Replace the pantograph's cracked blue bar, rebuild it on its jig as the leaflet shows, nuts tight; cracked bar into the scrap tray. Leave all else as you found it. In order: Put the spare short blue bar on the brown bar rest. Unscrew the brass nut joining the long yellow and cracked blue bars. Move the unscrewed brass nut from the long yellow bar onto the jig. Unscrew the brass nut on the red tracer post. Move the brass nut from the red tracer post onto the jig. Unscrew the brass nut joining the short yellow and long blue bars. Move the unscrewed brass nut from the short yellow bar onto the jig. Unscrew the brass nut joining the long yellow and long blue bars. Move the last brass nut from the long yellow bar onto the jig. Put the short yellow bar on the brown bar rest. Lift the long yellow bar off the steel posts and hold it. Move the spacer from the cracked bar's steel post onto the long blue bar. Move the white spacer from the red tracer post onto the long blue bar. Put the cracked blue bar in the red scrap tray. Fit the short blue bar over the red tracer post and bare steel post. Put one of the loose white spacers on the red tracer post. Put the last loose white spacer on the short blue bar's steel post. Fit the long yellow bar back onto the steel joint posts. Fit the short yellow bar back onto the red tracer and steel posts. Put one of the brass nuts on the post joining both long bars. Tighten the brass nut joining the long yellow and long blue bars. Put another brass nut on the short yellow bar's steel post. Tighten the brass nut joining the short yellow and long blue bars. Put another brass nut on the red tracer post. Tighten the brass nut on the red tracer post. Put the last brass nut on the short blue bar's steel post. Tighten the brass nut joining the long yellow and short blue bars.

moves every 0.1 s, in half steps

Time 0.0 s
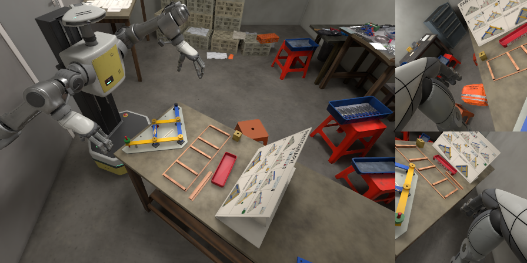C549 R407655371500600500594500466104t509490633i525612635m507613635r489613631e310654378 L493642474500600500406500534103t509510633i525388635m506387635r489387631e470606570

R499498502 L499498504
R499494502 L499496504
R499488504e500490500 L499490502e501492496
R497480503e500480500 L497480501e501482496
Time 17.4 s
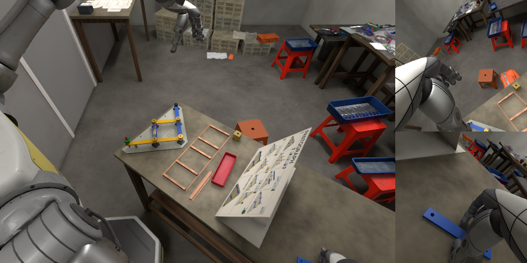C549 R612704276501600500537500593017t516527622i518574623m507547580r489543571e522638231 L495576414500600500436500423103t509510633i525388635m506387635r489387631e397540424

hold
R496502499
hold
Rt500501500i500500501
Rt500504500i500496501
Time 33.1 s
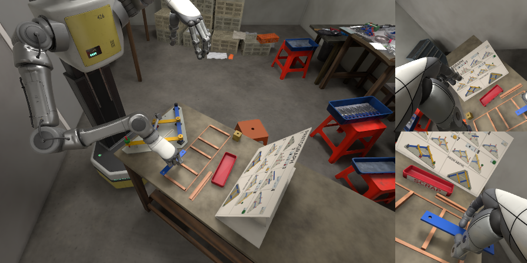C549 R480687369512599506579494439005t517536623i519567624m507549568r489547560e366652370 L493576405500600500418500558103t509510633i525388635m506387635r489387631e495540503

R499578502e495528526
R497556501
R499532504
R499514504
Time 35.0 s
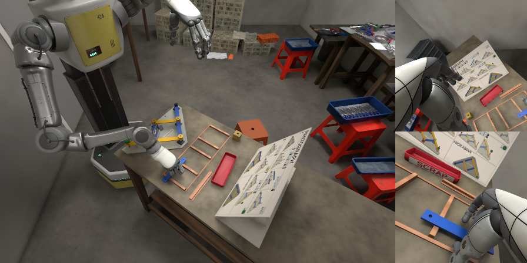C549 R480701369512599505579494439025t515522622i517581623m507546577r489543568e364657374 L493576405500600500418500558103t509510633i525388635m506387635r489387631e495540503

hold
Rm500501502r500500502
R499494502m500500501
R500480500
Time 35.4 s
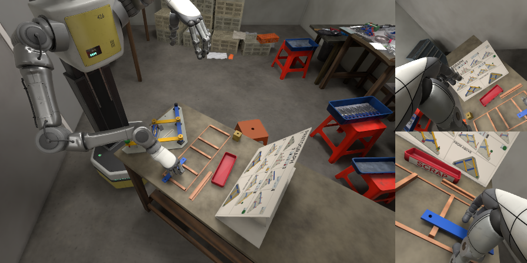C549 R480701369512599506579493439027t515521622i517581623m507547580r489543571e365657374 L493576405500600500418500558103t509510633i525388635m506387635r489387631e495540503

R500462500
R499436502
R499412504
R499396502e519458468
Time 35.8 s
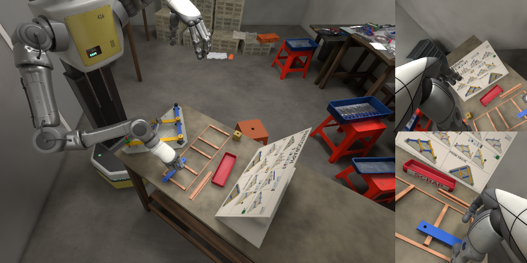C549 R480688369513599505579493439027t515521622i517581623m507547580r489543571e366653371 L493576405500600500418500558103t509510633i525388635m506387635r489387631e495540503

R499390502e522452465
R494390504499494502500e518450466
R485402506499488502500e507452467
R473436510497476501500
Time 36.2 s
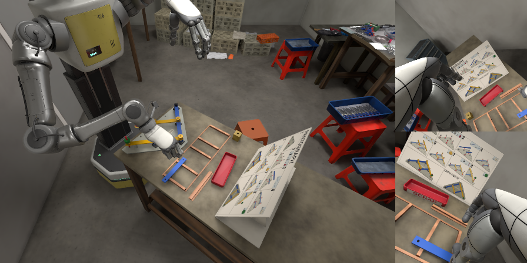C549 R479666369512599505581493442027t515521622i517581623m507547580r489543571e368643363 L493576405500600500418500558103t509510633i525388635m506387635r489387631e495540503

R464474513497468501500
R459494514497464501500
R461498514497462501500
R461500514497462501500
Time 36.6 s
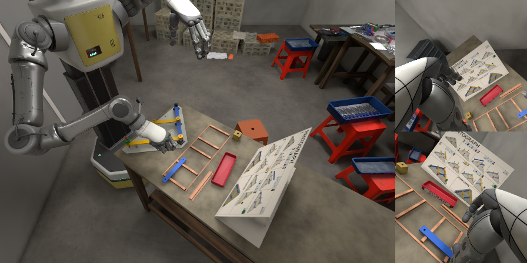C549 R471663372510599505593492465027t515521622i517581623m507547580r489543571e358638358 L493576405500600500418500558103t509510633i525388635m506387635r489387631e495540503

R459500516499464502500
R459498516499464502500
R459498514497462501500
R461498514497462501500
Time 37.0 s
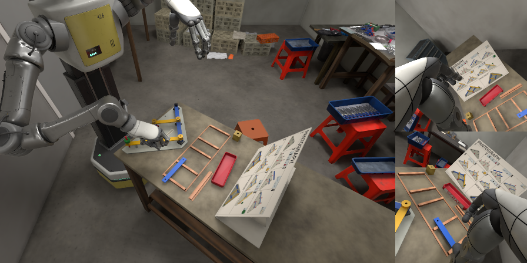C549 R462663375508600506599493492027t515521622i517581623m507547580r489543571e348632354 L493576405500600500418500558103t509510633i525388635m506387635r489387631e495540503

R461498516497462501500
R461498516497464501500
R459498514497464501500
R459498514497462503500
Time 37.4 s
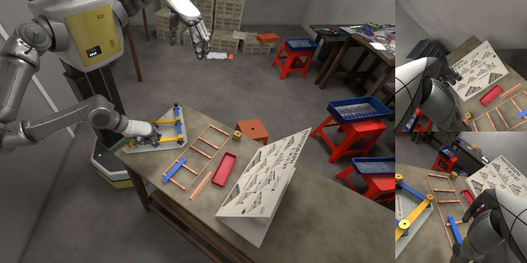C549 R454663378505600505598494519027t515521622i517581623m507547580r489543571e341625351 L493576405500600500418500558103t509510633i525388635m506387635r489387631e495540503

R461498514497462503500
R461498516497462501500
R461498516499464502500
R461498516499464502500
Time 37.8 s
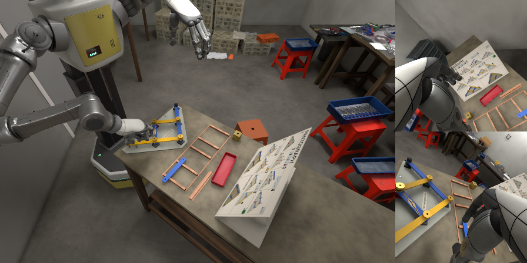C549 R445663381503600503589496546027t515521622i517581623m507547580r489543571e336617348 L493576405500600500418500558103t509510633i525388635m506387635r489387631e495540503

R461498514497464501500
R461498514497462503500
R461498516497462503500
R463498517497464501500
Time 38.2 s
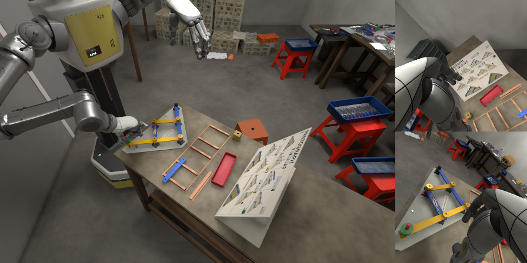C549 R437663384502600502573498568027t515521622i517581623m507547580r489543571e333612347 L493576405500600500418500558103t509510633i525388635m506387635r489387631e495540503

R466498514497468501500
R473498510497476503500
R483498507499484502500
R492500506499492502500
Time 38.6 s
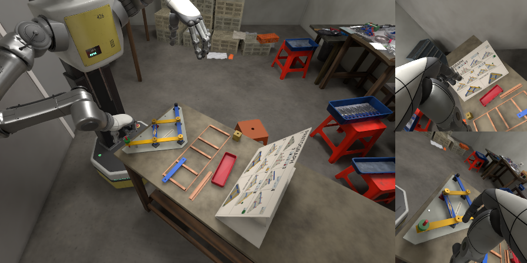C549 R431663386501600500559499581027t515521622i517581623m507547580r489543571e332610347 L493576405500600500418500558103t509510633i525388635m506387635r489387631e495540503

R497500503
hold
hold
hold
L495502503499500504500
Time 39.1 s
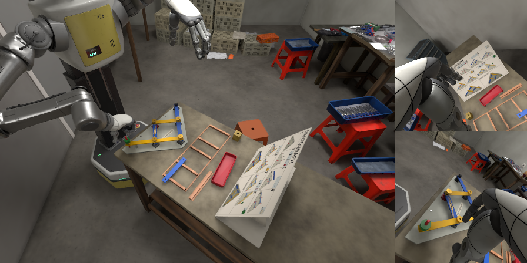C549 R431663386500600500558500581027t515521622i517581623m507547580r489543571e333610347 L493576405500600500418500558103t509510633i525388635m506387635r489387631e495540503

L486510497495500509500
L472524490489500520500e508520496
L455534485485498531500e513530498
L439540481483494545500e517538499
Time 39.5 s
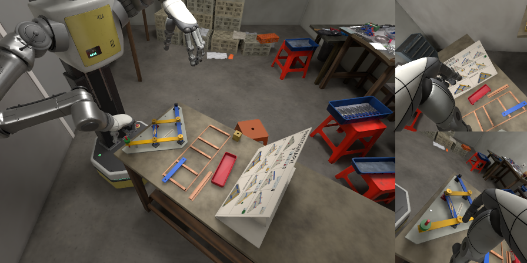C549 R431663386500600500558500581027t515521622i517581623m507547580r489543571e333610347 L487581402486599494418492557103t509510633i525388635m506387635r489387631e497544503

L422542480479492556500e521546501
L408540479476486570500e524556504
L397532480478480585500e527566507
L394518481481472599500e528578510
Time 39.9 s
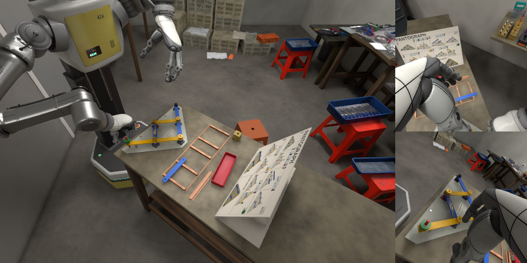C549 R431663386500600500558500581027t515521622i517581623m507547580r489543571e333610347 L466589396443579476425461553103t509510633i525388635m506387635r489387631e502554505

L399498485487464614500e529586514
L415478488495456627500e528596518
L441462488506448639500e525604521
R499498504 L472452484514446646500e520608523
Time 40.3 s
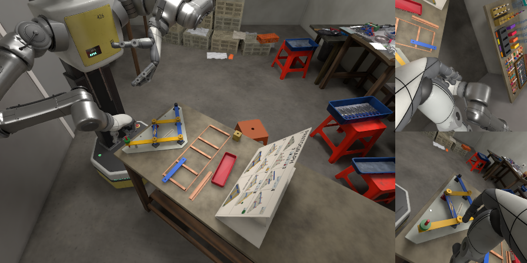C549 R431663386500600500558500581027t515521622i517581623m507547580r489543571e333610347 L446582392414508449470412536103t509510633i525388635m506387635r489387631e507572508

L499442477514448646500e513608519
L524442472511450637500e505606510
L547452474513452631500e498608506
L572476482517452632500e493610508
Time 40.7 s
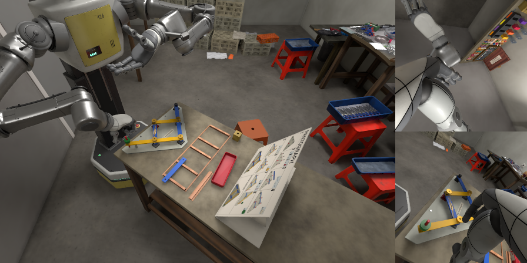C549 R430663386500600500558500581027t515521622i517581623m507547580r489543571e333610347 L452568384465449421552420529103t509510633i525388635m506387635r489387631e509592511

L592504491520452634500
L602540499524454635500
L602578509529456634500e476614515
L592610521532456629500e471608516
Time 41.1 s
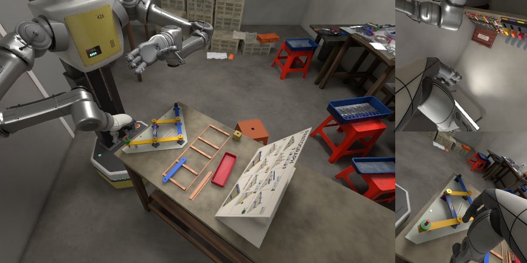C549 R431663386500600500558500581027t515521622i517581623m507547580r489543571e333610347 L476577382540470413588487545103t509510633i525388635m506387635r489387631e506612514

L574636531536456624500e469598517
L550650544537456616500e466590518
L527660558539458608500e464584519
L505660567542460601500e463578521
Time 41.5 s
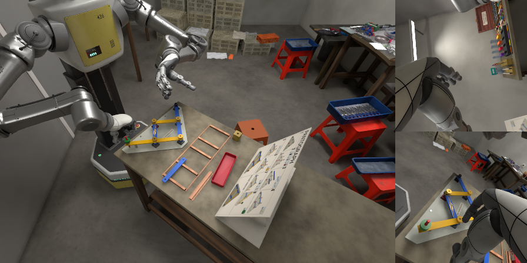C549 R430663386500600500558500581027t515521622i517581623m507547580r489543571e333610347 L489611391561541432557537573103t509510633i525388635m506387635r489387631e499631519

L487652576543460593500e463570521
L471638581542462582500e464562519
L460622581541466571500e466554518
L456602580539470560500e469544517
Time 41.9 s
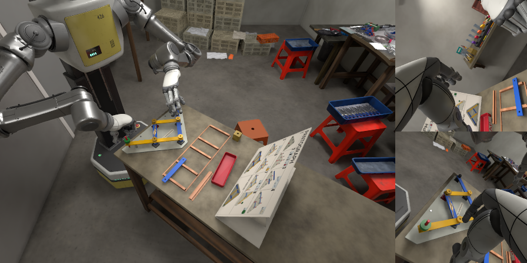C549 R430663386500600500558500581027t515521622i517581623m507547580r489543571e333610347 L483643408534587465512533594103t509510633i525388635m506387635r489387631e492645524

L454584575536474550500e471538516
L455568569533478541500e475532513
L461554561529482533500e480526510
L468540550523486525500e483520507
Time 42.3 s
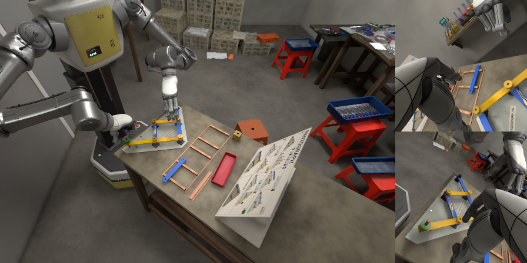C549 R430663386500600500558500581027t515521622i517581623m507547580r489543571e333610347 L474658422511599488491513599103t509510633i525388635m506387635r489387631e486653528

L477526537518490517500e488512504
L486514523511494510500e494506500
L494504513
L498500506
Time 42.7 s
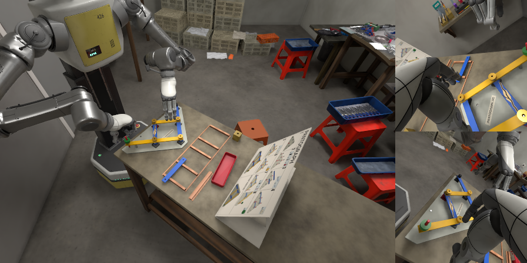C549 R430663386500600500558500581027t515521622i517581623m507547580r489543571e333610347 L469663429500600500483500599103t509510633i525388635m506387635r489387631e484655529

hold
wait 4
L499498504
L498498506
hold
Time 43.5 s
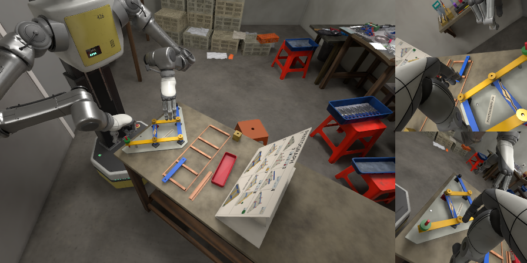C549 R430663386500600500558500581027t515521622i517581623m507547580r489543571e333610347 L469663429500600500483500599103t509510633i525388635m506387635r489387631e484655529

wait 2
Li499500500m500503500
Li497500500m499521497r499514501
Li494500500m499551481r499542493
Li493500500m500559455r500565465
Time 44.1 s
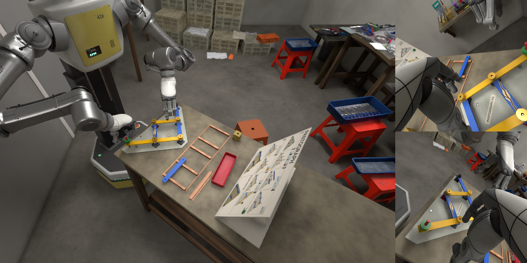C549 R430663386500600500558500581027t515521622i517581623m507547580r489543571e333610347 L469663429500600500483500599087t509510633i520388635m506426625r488417629e484655529

Lm501540451r501551445
Lm501515466r502526453
Lr501505477
Lm500501496r501501493
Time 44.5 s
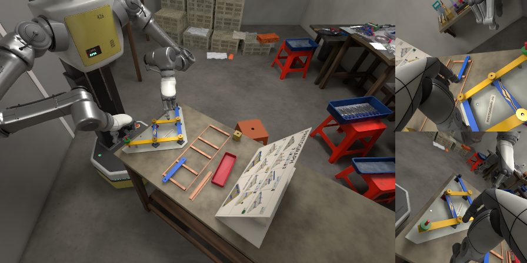C549 R430663386500600500558500581027t515521622i517581623m507547580r489543571e333610347 L469663429500600500483500599072t509510633i517389635m506453581r489457576e484655529

Lr500499495
Rt501505501i500506502m500500503 Lm500500499
Rt503523504i501525505m499503522r500499511
Rt509552500i503550498m497541553r498515543
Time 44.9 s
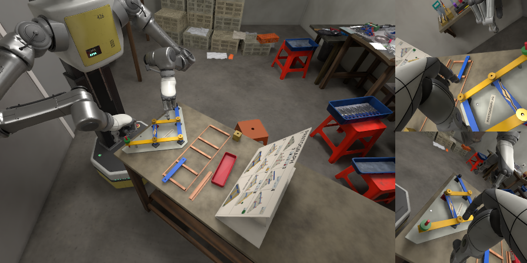C549 R430663386500600500558500581022t517534626i517597628m506547595r489542578e333610347 L469663429500600500483500599072t509510633i517389635m506453580r489456572e484655529

Rt513571483i508559484m497599540r494565556
Rt511558478i510542481m499608508r492610522
Rt508536477i509520487r494597489
Rt502509493i505508493
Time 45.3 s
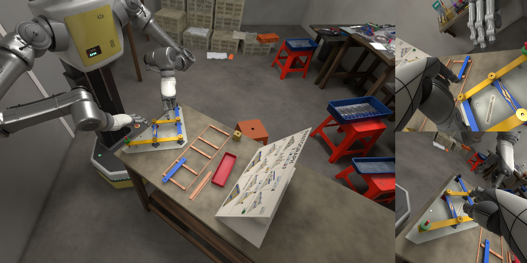C549 R431663386500600500558500581037t529600606i527650610m504658618r481650612e333610347 L469663429500600500483500599072t509510633i517389635m506453580r489456572e484655529

Rt501503497i503501499m501501499r500512489
Rt499497501i502493507m500468517r501487511
Rt499494499i502479517m501409509r504435524
Rt498488498i502474519m501391464r507393493
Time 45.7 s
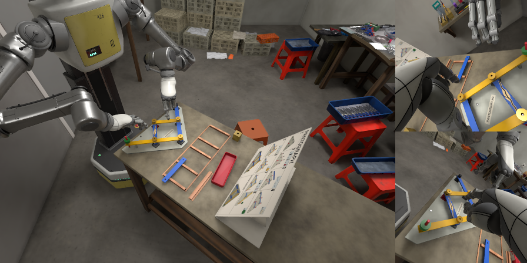C549 R430663386500600500558500581002t529597605i530637621m505593635r484613629e333610347 L469663429500600500483500599072t509510633i517389635m506453580r489456572e484655529

Rt498488498i502481512m501424435r507406447
Rt499490498r504453435
Rt499494500i500493503
Rt500497500
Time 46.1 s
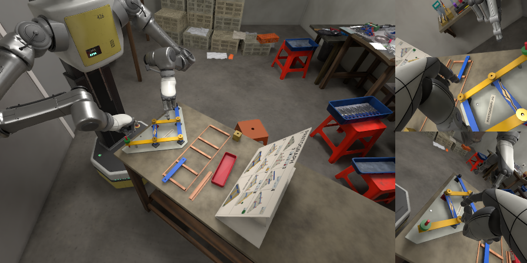C549 R430663386500600500558500581000t527587602i532623629m506543572r489541566e333610347 L469663429500600500483500599072t509510633i517389635m506453580r489456572e484655529

Rt500499500r500500497 Lt500497501i499501500
R499508502m500500497 L497502497t501494501i499504501
R499522502 L489508488t501491500i499507500
R499540504 L479518476t502490500i500508500
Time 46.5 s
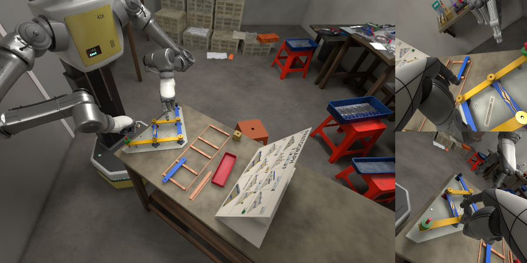C549 R431666386500600500558500581000t527586602i531619631m505544570r489541564e333611347 L468664427500600500483500599061t510502634i516397636m506453580r489456572e483656528

R499554504 L468528464t501490500i500507499
R499564502 L459538452t501490500i500507499
R499566502 L455542445t502490500i500509500
R499564502 L455540445t500499500i500502500
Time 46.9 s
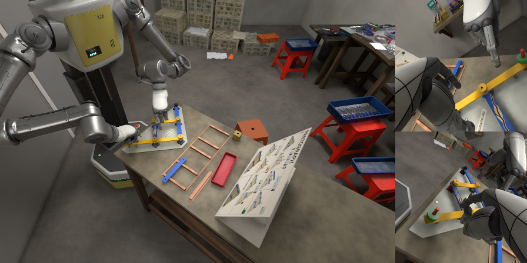C549 R431681386500600500558500581000t527586602i531619631m505544570r489541564e333619349 L459673416500600500483500599044t512490634i516407635m506453580r489456572e478659519

R499562504 L459536452t500487500i501514500m500500498r500500498
R499554504 L470528464t500499500i500501500m501500500r500501500
R499546504 L479520476t500497500i500503500
R499534502 L487510489m500500501r500500501
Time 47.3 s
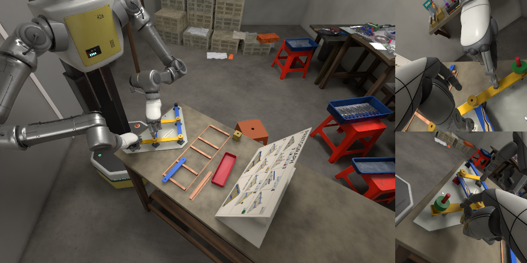C549 R431692386500600500558500581000t527586602i531620630m505544570r489541564e333625352 L453679409500600500483500599038t512487634i516411636m507453580r489457571e472662512

R499524504 L494502498
R499520504
Ri499498501
hold
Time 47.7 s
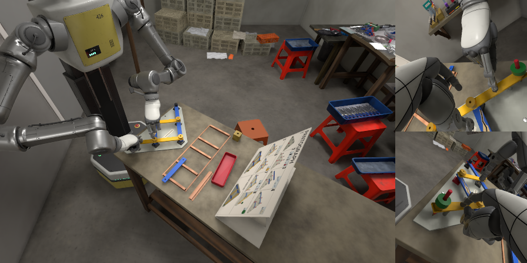C549 R431693385502600503558496581000t527586602i532621630m505544570r489541564e333627352 L452679409500600500484500599038t512487634i516412636m507453580r489456571e472662512

hold
Ri498497502
Ri498496502
Ri498496502
Ri498495502
hold
L502498501
Ri497495503
L501498503
